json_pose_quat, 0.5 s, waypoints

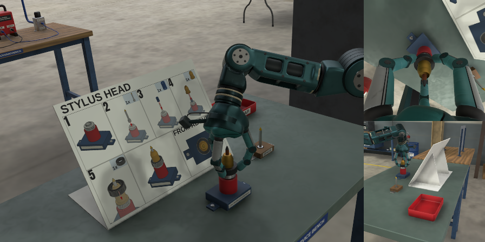R 475 402 949, 1 0 -100, 27 -96 0, 39, tips 0 -28 152, 24 14 151, -24 14 151. Camera -39 997 1448, 67 -60 -43, -70 -71 -8
{"arm": {"position": [0.475, 0.402, 0.949], "rotation": [0.000, -0.991, -0.136, -0.003], "gripper": 0.039, "thumb": [0.000, -0.028, 0.152], "index": [0.024, 0.014, 0.151], "middle": [-0.024, 0.014, 0.151]}}

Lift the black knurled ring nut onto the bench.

{"arm": {"position": [0.474, 0.402, 0.952], "rotation": [0.001, -0.990, -0.141, 0.001], "gripper": 0.024, "thumb": [0.000, -0.008, 0.144], "index": [0.002, 0.000, 0.140], "middle": [-0.003, 0.001, 0.140]}}
